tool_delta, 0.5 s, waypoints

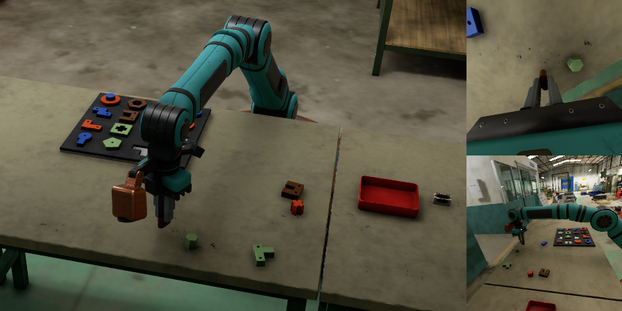R -90 980 1250, 0 100 0, 80 0 -60, 15. Camera 1040, 3 55 84, 100 -6 0

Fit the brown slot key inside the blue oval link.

R615424476500499534485
